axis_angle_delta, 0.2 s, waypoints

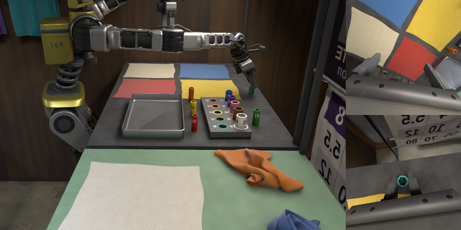R 700 -275 54, 44 -9 -89, -19 -98 1, 24. L 404 7 243, 0 0 -100, 0 -100 0, 110. Base. Camera 15 -1429 507, 25 87 -42, 96 -27 1

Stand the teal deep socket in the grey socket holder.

right position: 0.0 0.0 2.9; rotation: 0.32 -0.95 0.06 0.1; gripper: 0.1
left position: 0.0 0.0 0.0
base: 0.0 0.0 0.0
